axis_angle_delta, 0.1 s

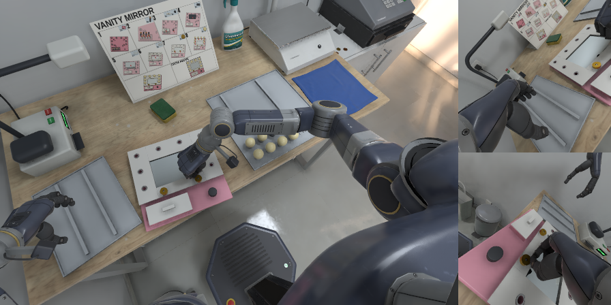R 416 75 927, 1 1 -100, -6 100 1, 0, tips 15 48 119, 17 53 124, 7 44 63, -10 42 56, -22 42 51. L 416 421 1043, 0 0 -100, -94 33 0, 74, tips 15 -2 125, 21 -91 126, 4 -91 125, -13 -92 122, -28 -94 108. Base. Camera 153 118 1611, 37 -24 -90, -49 -87 3

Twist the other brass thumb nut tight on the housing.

right position: -0.3 0.0 -0.2; rotation: -0.48 0.46 0.75 0.7; thumb: 0.0 -0.9 0.6; index: -0.1 0.7 0.2; middle: 0.0 -0.1 1.1; ring: 0.0 -0.2 1.0; little: 0.1 -0.3 0.9
left position: 0.0 0.0 0.0; gripper: 7.5; thumb: 0.0 -0.1 0.0; index: 0.0 0.1 0.0; middle: 0.0 0.1 0.0; little: 0.0 0.0 0.0
base: 0.0 0.0 0.0
